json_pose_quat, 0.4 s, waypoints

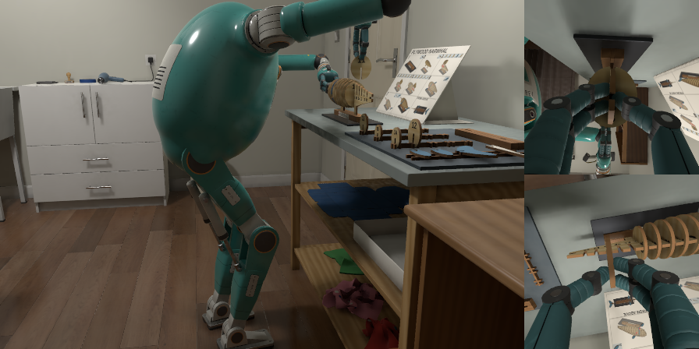R 427 -149 1036, 4 7 -100, 34 94 8, 0, tips 0 -9 145, 12 8 146, -12 9 146. L 518 167 905, -21 -86 -46, 97 -24 1, 0, tips 0 9 145, 12 -8 146, -12 -8 146. Base. Camera -480 -1473 1017, 37 90 -24, 92 -38 -1
{"right": {"position": [0.427, -0.149, 1.036], "rotation": [0.015, 0.174, 0.984, 0.038], "gripper": 0.000, "thumb": [0.000, -0.009, 0.145], "index": [0.012, 0.008, 0.146], "middle": [-0.012, 0.009, 0.146]}, "left": {"position": [0.518, 0.167, 0.905], "rotation": [0.322, 0.675, 0.525, -0.406], "gripper": 0.000, "thumb": [0.000, 0.009, 0.145], "index": [0.012, -0.008, 0.146], "middle": [-0.012, -0.008, 0.146]}, "base": [0.000, 0.000, 0.000]}

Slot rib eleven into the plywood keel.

{"right": {"position": [0.443, -0.105, 1.029], "rotation": [0.015, 0.125, 0.991, 0.041], "thumb": [0.000, 0.011, 0.134], "index": [0.012, -0.008, 0.139], "middle": [-0.012, -0.007, 0.139]}, "left": {"rotation": [0.322, 0.675, 0.525, -0.405], "thumb": [0.000, -0.010, 0.135], "index": [0.012, 0.009, 0.137], "middle": [-0.012, 0.008, 0.138]}}
